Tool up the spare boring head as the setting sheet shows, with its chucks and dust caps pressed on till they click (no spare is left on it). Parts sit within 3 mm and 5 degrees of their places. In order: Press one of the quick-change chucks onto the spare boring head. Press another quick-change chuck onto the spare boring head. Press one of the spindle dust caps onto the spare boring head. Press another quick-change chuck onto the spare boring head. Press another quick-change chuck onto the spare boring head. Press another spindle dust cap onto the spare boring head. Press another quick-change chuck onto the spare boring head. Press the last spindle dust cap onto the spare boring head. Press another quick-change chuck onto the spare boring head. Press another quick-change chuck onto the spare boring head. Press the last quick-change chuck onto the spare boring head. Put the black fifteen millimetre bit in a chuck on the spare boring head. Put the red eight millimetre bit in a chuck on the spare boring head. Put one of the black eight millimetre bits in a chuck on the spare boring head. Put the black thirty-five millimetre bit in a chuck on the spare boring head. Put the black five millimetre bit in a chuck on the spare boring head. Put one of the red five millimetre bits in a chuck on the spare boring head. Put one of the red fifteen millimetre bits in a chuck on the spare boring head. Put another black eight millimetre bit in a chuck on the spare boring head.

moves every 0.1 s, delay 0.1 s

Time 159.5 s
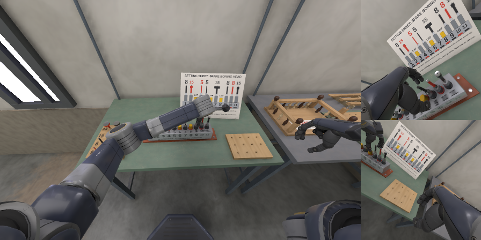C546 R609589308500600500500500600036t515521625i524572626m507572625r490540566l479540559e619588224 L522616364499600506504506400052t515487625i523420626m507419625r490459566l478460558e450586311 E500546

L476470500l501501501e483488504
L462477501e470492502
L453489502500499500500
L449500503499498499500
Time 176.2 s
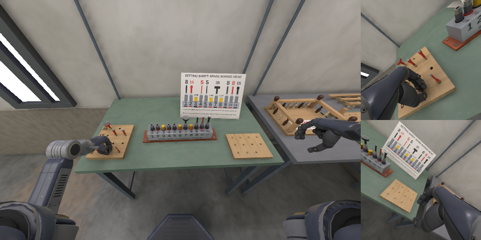C546 R610589308500600500500500600036t515521625i524572626m507572625r490540566l479540559e619588224 L403643332500600500504500400005t515465625i524445626m506445626r490460566l479461559e399618233 E500546

Lt500498499i499501499m500502499
Lt500493497i499502498m500503497r500500498l500500498
Lr500500497
Lt500494498r500500497l501500497
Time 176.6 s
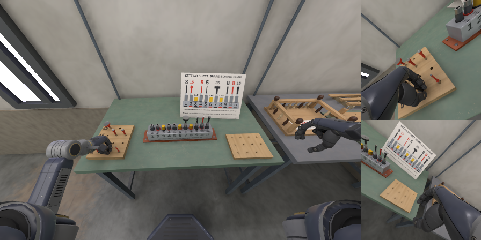C546 R610589308500600500500500600036t515521625i524572626m507572625r490540566l479540559e619588224 L403643332500600500504500400002t515463624i524447625m507445626r490460565l479461558e399618233 E500546

Lt500497499r500500497
L500498499l501499498
L500492499i499502500r500499498l500499498
L500484499
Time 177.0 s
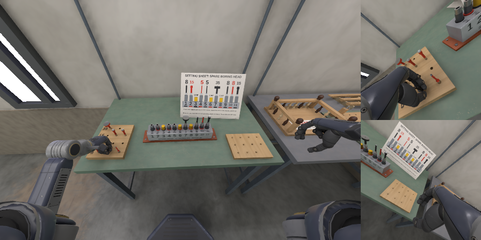C546 R610589308500600500500500600036t515521625i524572626m507572625r490540566l479540559e619588224 L403642332500600500504500400002t515463624i524447625m507445625r490460561l479461556e399618233 E500546

L499475499
L499466499
L501458500e478479514
L503453500e476474517
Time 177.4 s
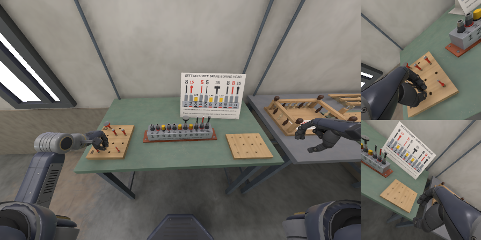C546 R610589308500600500500500600036t515521625i524572626m507572625r490540566l479540559e619588224 L403630332500600500504500400002t515463624i523447625m507445625r490459560l479460555e394614236 E500546

L511455503e479475522
L521461506501500500500e484478527
L533473510e490484531
L542486513501500500500e497489535
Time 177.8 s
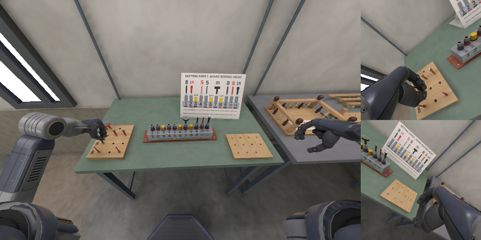C546 R610589308500600500500500600036t515521625i524572626m507572625r490540566l479540559e619588224 L410612334500600501504501400002t515463624i523447625m507445625r490459560l479460555e385604246 E500546

L545494515501500500500e502493536
L546498515501500500500e506495537
L546500514501500500500e509495538
L546500514502500500500e512494539
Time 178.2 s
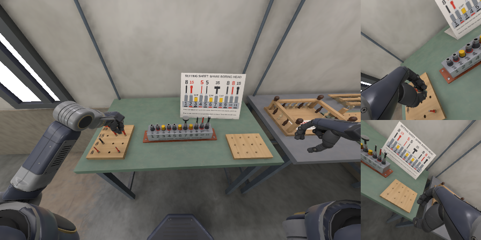C546 R610589308500600500500500600036t515521625i524572626m507572625r490540566l479540559e619588224 L431609341500600502504502400002t515463624i523447625m507445625r490459560l479460555e386600262 E500546

L545499515e515494539
L546499515e519493540
L546500514501500499500e523492538
L546500514502500500500e525492536
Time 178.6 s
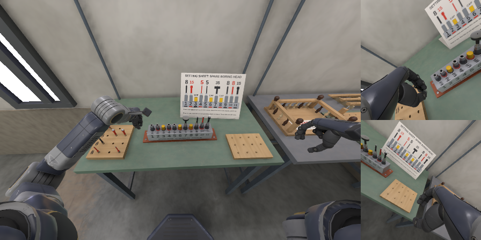C546 R610589308500600500500500600036t515521625i524572626m507572625r490540566l479540559e619588224 L451609348500600503504503400002t515463624i523447625m507445625r490459560l479460555e393596280 E500546

L546499514e528492535
L545499514e531492533
L545500515501500499500e533491530
L544500514e533491526
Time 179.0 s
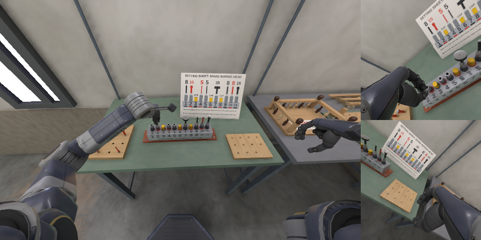C546 R610589308500600500500500600036t515521625i524572626m507572625r490540566l479540559e619588224 L472609355499600505504505400002t515463624i523447625m507445625r490459560l479460555e405592295 E500546

L538501512
L531502509501500500500
L520503506
L511504503
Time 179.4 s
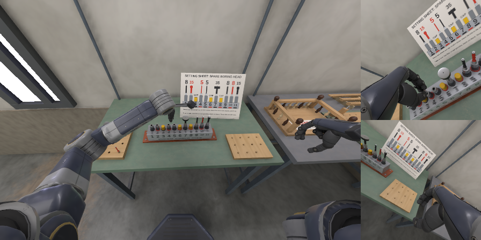C546 R610589308500600500500500600036t515521625i524572626m507572625r490540566l479540559e619588224 L488610360499600505504505400002t515463624i523447625m507445625r490459560l479460555e419589305 E500546

hold
L500500499
hold
hold
L501508503
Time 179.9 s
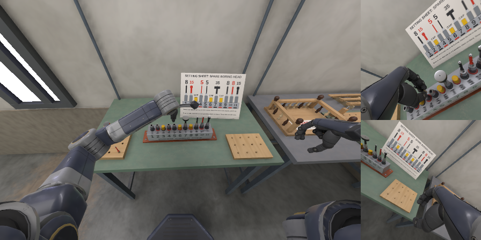C546 R609589308500600500500500600036t515521625i524572626m507572625r490540566l479540559e619588224 L490611361500600506504506400002t515463624i523447625m507445625r490459560l479460555e422589306 E500546

L503516506
L502515504
L500511501
L499507499e498501499
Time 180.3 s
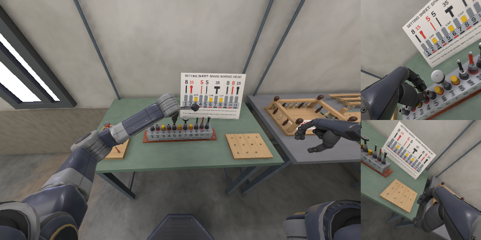C546 R609589308500600500500500600036t515521625i524572626m507572625r490540566l479540559e619588224 L491616363500600506504506400002t515463624i523447625m507445625r490459560l479460555e423591305 E500546

L498504499
L499503499
L499504499
hold
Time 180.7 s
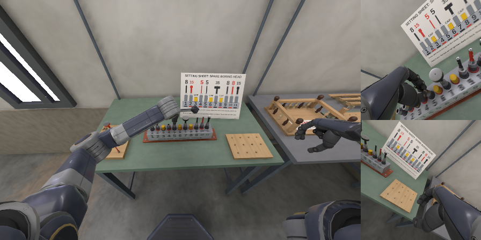C546 R609589308500600500500500600036t515521625i524572626m507572625r490540566l479540559e619588224 L491619363500600506504506400002t515463624i523447625m507445625r490459560l479460555e422592305 E500546

hold
hold
L499504499
L499508499
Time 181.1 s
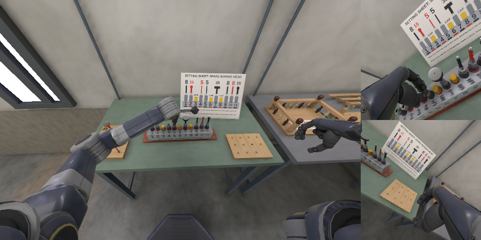C546 R610589308500600500500500600036t515521625i524572626m507572625r490540566l479540559e619588224 L491620363500600506504506400002t515463624i523447625m507445625r490459560l479460555e422592305 E500546

hold
hold
hold
L500501499t500498500i500501500m500502500
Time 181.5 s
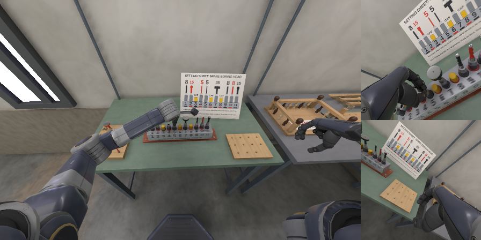C546 R610589308500600500500500600036t515521625i524572626m507572625r490540566l479540559e619588224 L491622363500600506504506400002t515463624i523447625m507445625r490459560l479460555e422594304 E500546

Lt500501500i500501500m500501500
Lt500501500i500498500m500498500
L499499498t500503500i500497500m500497500
Lt500504500i500495500m500496500
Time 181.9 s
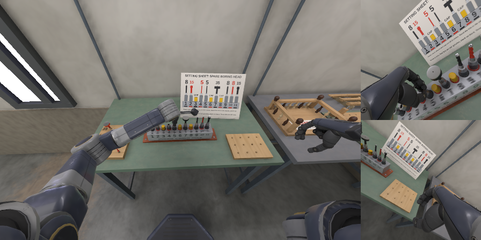C546 R610589308500600500500500600036t515521625i524572626m507572625r490540566l479540559e619588224 L491622363500600506504506400004t515465624i523447626m507444625r490459560l479460555e422594304 E500546

L499498499t500508500i500489500m500491500r500500501l500500501
Lt500511500i500486500m500485499r500500502l500500502
L499497499t500508500m500489500
L498497499m500495500r500500502l500500502
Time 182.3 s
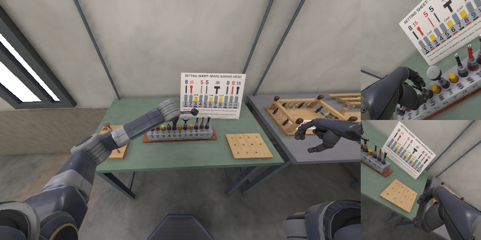C546 R610589308500600500500500600036t515521625i524572626m507572625r490540566l479540559e619588224 L491622363500600506504506400022t515472624i523435625m507434625r490459561l479460556e422594304 E500546

L498496499r500500502l500500502
L498492499m500501500r500500502
L497486499r500500502l500500502
L495476499
